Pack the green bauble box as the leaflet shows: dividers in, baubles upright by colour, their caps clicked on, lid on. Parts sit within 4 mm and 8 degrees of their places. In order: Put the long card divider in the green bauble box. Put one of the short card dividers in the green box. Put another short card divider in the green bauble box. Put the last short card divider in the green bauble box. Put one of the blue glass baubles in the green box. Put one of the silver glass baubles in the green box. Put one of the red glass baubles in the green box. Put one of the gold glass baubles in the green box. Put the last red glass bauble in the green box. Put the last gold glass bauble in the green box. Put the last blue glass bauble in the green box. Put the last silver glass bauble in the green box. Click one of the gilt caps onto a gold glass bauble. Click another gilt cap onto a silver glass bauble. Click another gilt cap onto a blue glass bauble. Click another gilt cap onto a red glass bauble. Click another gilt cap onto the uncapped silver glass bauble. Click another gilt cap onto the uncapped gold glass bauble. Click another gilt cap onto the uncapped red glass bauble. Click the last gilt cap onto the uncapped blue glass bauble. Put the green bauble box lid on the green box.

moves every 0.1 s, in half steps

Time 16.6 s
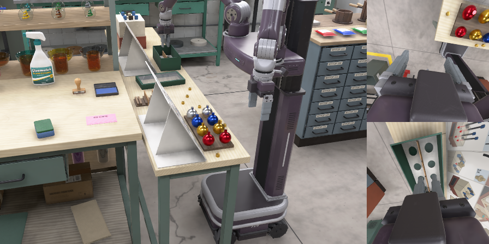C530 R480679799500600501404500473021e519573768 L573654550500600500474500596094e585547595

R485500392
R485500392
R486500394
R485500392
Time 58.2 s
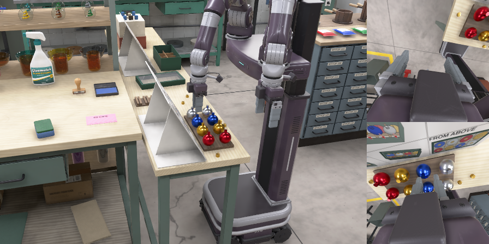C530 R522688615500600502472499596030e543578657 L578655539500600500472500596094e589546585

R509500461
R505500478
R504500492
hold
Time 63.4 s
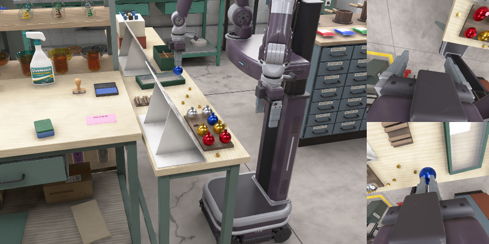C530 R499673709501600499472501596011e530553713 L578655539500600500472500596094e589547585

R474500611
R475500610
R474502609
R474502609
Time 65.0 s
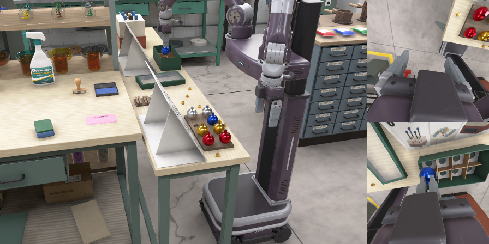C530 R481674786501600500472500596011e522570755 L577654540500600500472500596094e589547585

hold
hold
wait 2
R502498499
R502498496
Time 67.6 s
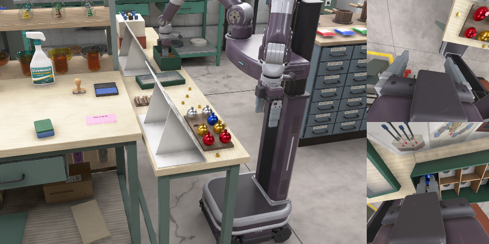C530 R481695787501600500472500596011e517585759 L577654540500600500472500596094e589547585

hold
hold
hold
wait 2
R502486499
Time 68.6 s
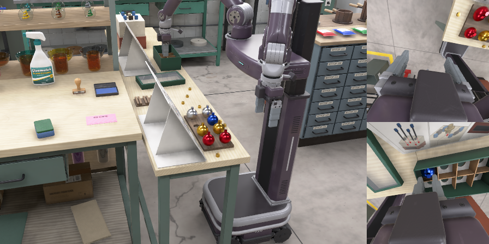C530 R481686786500600501472500596030e518579758 L577654540500600500472500596094e589547585

R516444439
R523464412
R528488397
R530500390
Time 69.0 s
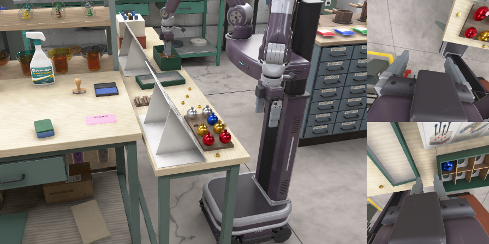C530 R485680767500600501472499596030e521567747 L578654540500600500472500596094e589547585

R530504390
R529506389
R529506389
R529506389
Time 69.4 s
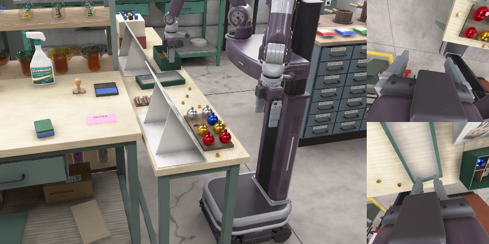C530 R491681743500600502472499596030e522562734 L577654540500600500472500596094e589547585

R530506390
R532506389
R529506389
R528506390
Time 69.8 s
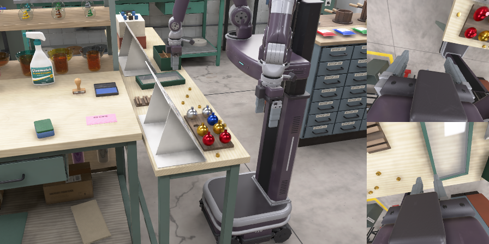C530 R496682719500600502472498596030e523560720 L578654540500600500472500596094e589547585

R530508390
R530508390
R529506389
R530506390
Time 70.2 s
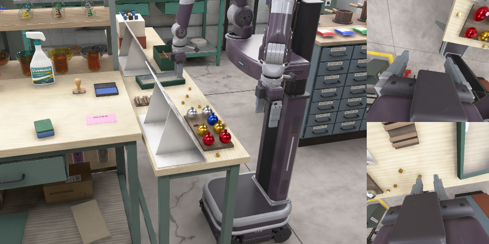C530 R502684696500600502472498596030e525561704 L577655539500600500472500596094e589547585

R530506390
R531506388
R529506389496500498500
R529506392
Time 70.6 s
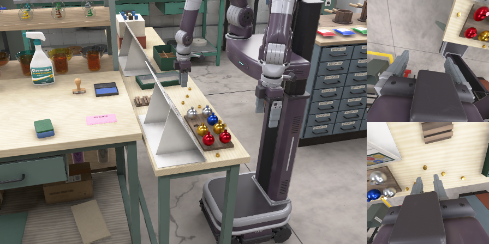C530 R507685672501600502472498596030e529563688 L578655539500600500472500596094e589547585

R530506390
R530506390
R530506390
R530504390
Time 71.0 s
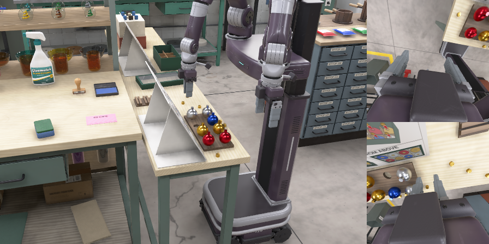C530 R513687648500600502472498596030e535567674 L578655539500600500472500596094e589546585

R529504395
R523504412
R518504432
R513502457
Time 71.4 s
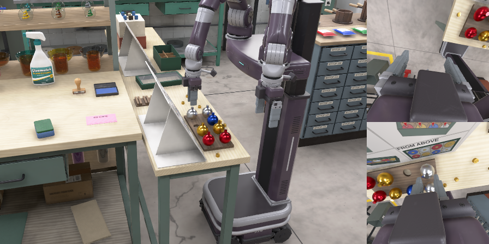C530 R517688631501600502472498596030e539573664 L578655539500600500472500596094e589546585

R508500478
R504500492497500500500
hold
hold
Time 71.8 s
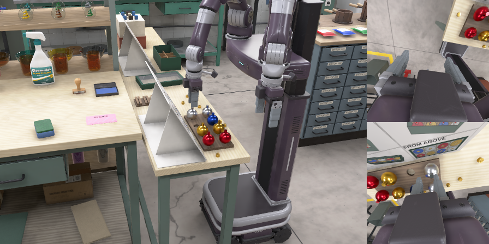C530 R518688629501600501472499596030e540574663 L578655539500600500472500596094e589546585

hold
hold
hold
R501498504
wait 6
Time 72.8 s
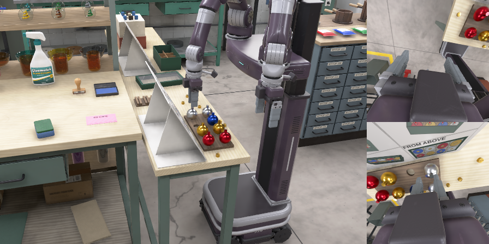C530 R517688629501600501472500596030e539574663 L578655539500600500472500596094e589546585

R499512511
R499526517
R500528516
R501524510
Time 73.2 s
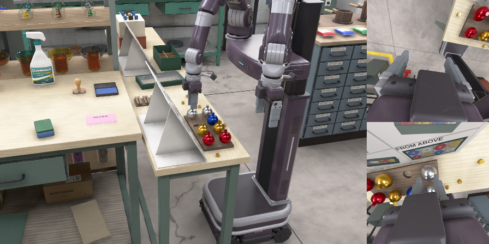C530 R517692631501600501472500596030e538576662 L577655539500600500472500596094e589546585

R500516506
R500508503
hold
hold
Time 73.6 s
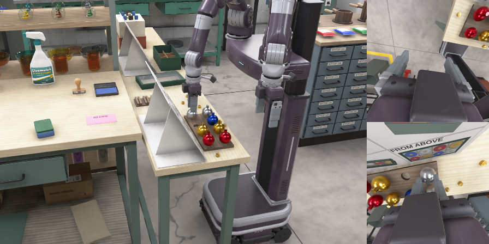C530 R517695631501600501472500596030e537578662 L578655539500600500472500596094e589546585

R503498503500500500480
hold
R501498502
R501498502498500501497
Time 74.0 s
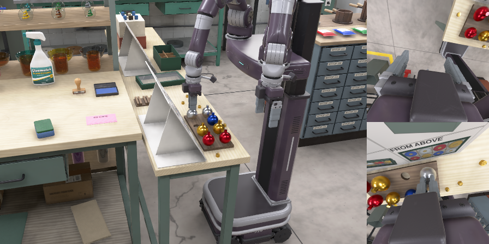C530 R517695631501600501472499596011e538578662 L578655539500600500472500596094e589546585

hold
R501498502500500500500
hold
hold
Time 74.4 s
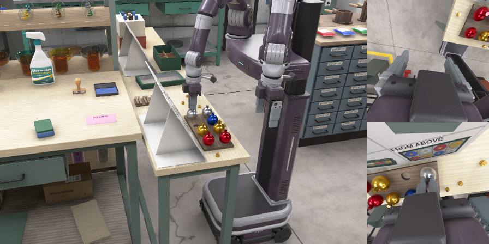C530 R517695631501600501472500596011e538578662 L578655539500600500472500596094e589546585

R499478511
R497458524
R488458554
R479472586
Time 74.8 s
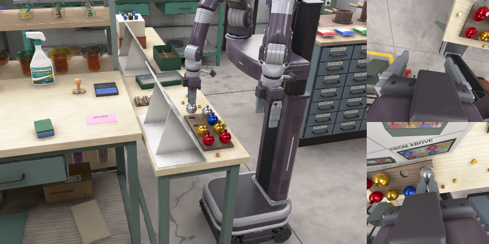C530 R516689637500600500472500596011e538572667 L578655539500600500472500596094e589546585

R474482603
R474486609
R472488610
R474488611
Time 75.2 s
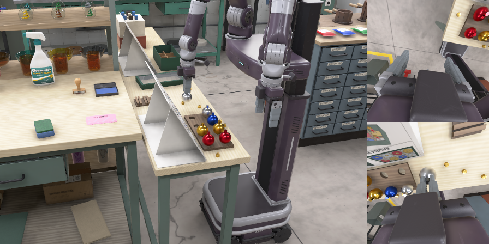C530 R510685659501600500472501596011e533565679 L577655539500600500472500596094e589546585

R474488611
R475488610
R474488609
R474488611
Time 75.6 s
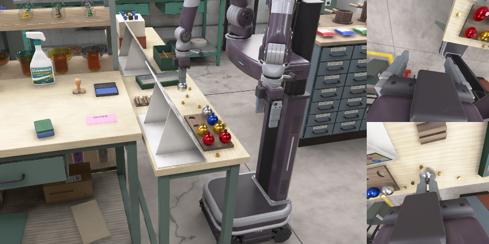C530 R505683682501600499472501596011e528561694 L578655539500600500472500596094e589547585

R472488610
R474488611
R474488611
R474488611
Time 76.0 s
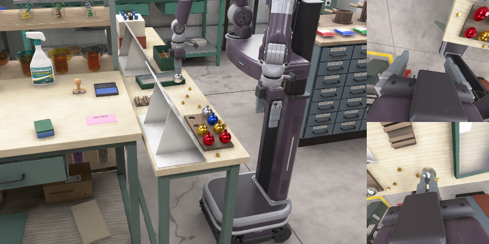C530 R500680705501600499472501596011e526558709 L577655539500600500472500596094e589547585

R475488610
R474490611504500502500
R472488610
R472488610
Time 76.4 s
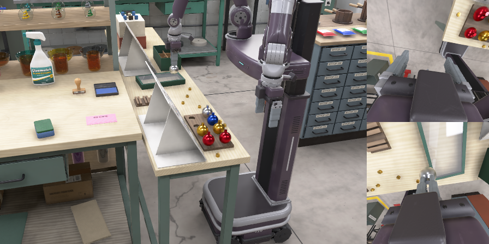C530 R494678728500600499472501596011e525558724 L577655540500600500472500596094e589547585

R475488610
R474488611
R474488611
R474488609
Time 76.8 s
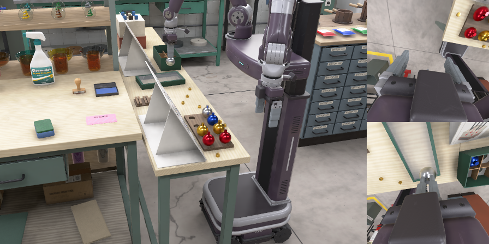C530 R489676751500600499472501596011e524560737 L577654540500600500472500596094e589547585

R474490609
R474492609
R475492610
R475494610
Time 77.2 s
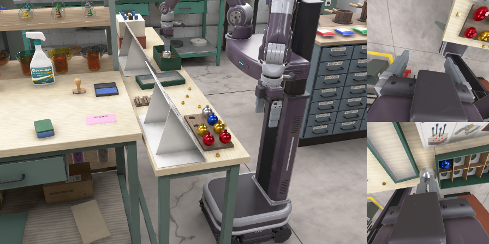C530 R483674774500600499472501596011e523565749 L577654540500600500472500596094e589547585

R474496609503500500500
R474498603
R479498586
R485500565
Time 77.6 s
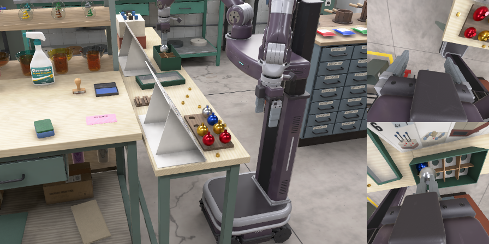C530 R478674795501600500472501596011e521574760 L577654540500600500472500596094e589547585

R491498542
R495498522
R499498508
hold
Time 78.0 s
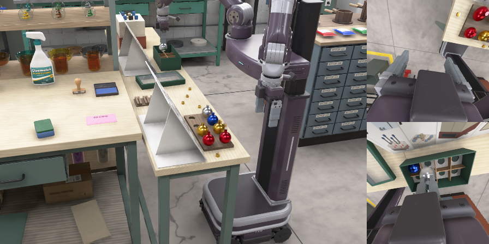C530 R477674801501600500472500596011e520578763 L577654540500600500472500596094e589547585

hold
hold
hold
hold
R502498499
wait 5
R502514499
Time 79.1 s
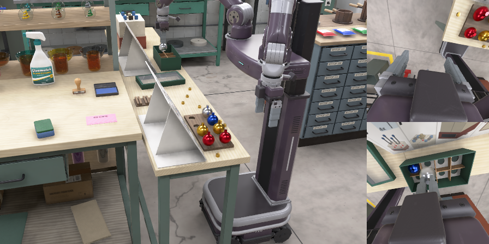C530 R477674801500600500472500596011e520578763 L577654540500600500472500596094e589547585

R503534500
R501554502
R501568502
R501570502
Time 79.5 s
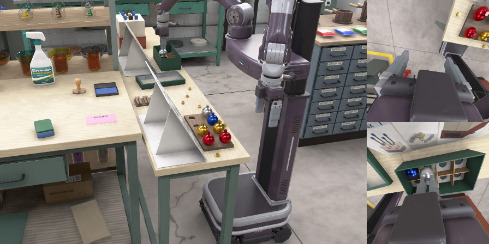C530 R477685801501600500472500596011e518585765 L577654540500600500472500596094e589547585

R503562500
R503542500
R502522499
hold
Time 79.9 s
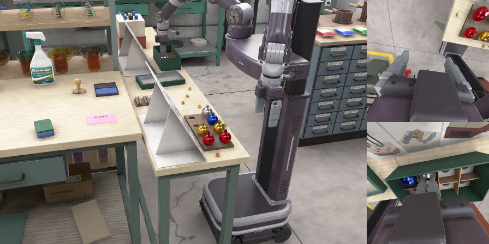C530 R477695801501600500472500596011e517593766 L577654540500600500472500596094e589547585

R502500499
hold
hold
R503498500500500500511
hold
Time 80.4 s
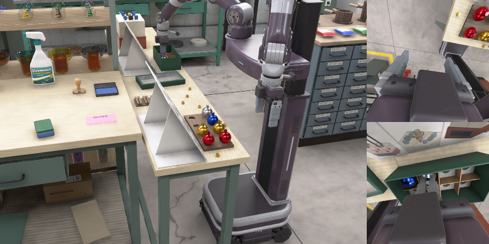C530 R477695801501600500472500596019e517593766 L577654540500600500472500596094e589547585

hold
hold
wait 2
R502476499
R502456499
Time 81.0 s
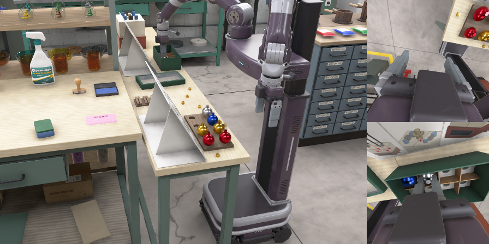C530 R477694801501600500472500596022e517591766 L577654540500600500472500596094e589547585

R502446499
R502450499
R502464499
R503480500
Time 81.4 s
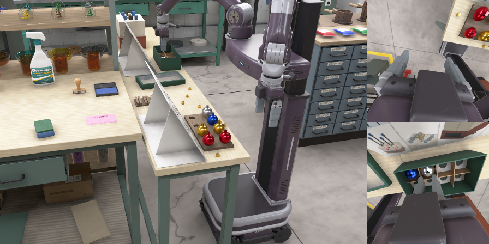C530 R477684801500600501472499596022e518584764 L577654540500600500472500596094e589547585

R503490500
hold
hold
hold
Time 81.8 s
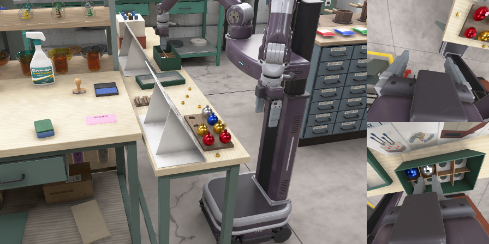C530 R477683801501600500472500596022e519584764 L577654540500600500472500596094e589547585

B500504500
B500515500
B500529500
B499543500
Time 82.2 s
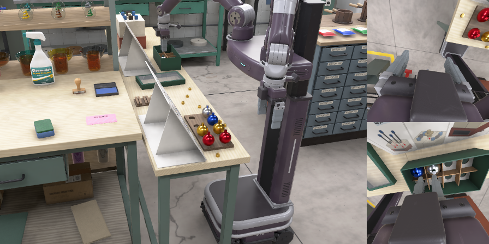C530 R479684794501600500472500596022e520583758 L579654533500600499472501596094e591547578

B499553499
B499557499
B500556500
B500550500
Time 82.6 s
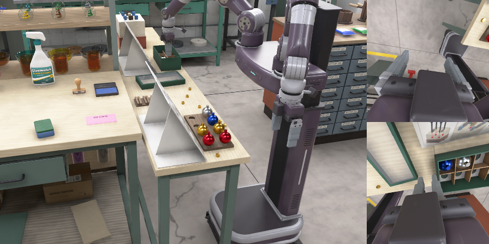C530 R487682769501600501472500596022e527583736 L587655508500600500472500596094e598547556

B500541500
B499527500
hold
hold
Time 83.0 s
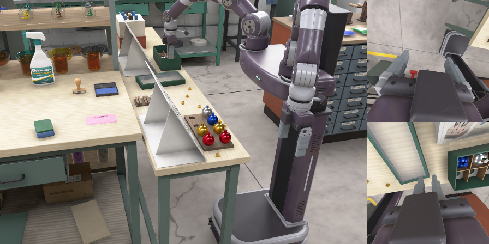C530 R489682760500600501472499596022e531584724 L590655499500600500472500596094e601546545

hold
hold
hold
hold
